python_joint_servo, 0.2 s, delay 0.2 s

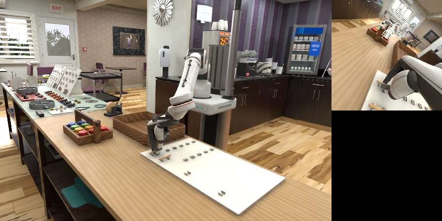R joints -32 69 49 -65 111 103, 675 237 813, 0 -5 -100, -17 -98 5, 0, tips 22 55 176, 23 78 178, 9 61 101, -14 57 90, -30 56 81. Torso joints 545. Base. Camera 1314 938 1248, -68 -69 -25, -72 70 3
arm.servo_j([-0.557, 1.206, 0.847, -1.133, 1.939, 1.795])
arm.gripper.move(0.000)
arm.move_thumb(0.022, 0.055, 0.176)
arm.move_index(0.023, 0.078, 0.178)
arm.move_middle(0.009, 0.061, 0.101)
arm.move_ring(-0.014, 0.057, 0.090)
arm.move_little(-0.030, 0.056, 0.081)
torso.move(0.545)
base.move(0.000, 0.000, 0.000)

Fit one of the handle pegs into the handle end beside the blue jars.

arm.servo_j([-0.557, 1.186, 0.857, -1.140, 1.953, 1.782])
arm.move_thumb(0.023, 0.068, 0.173)
arm.move_index(0.025, 0.066, 0.174)
arm.move_middle(0.009, 0.061, 0.094)
arm.move_ring(-0.014, 0.058, 0.084)
arm.move_little(-0.030, 0.058, 0.076)
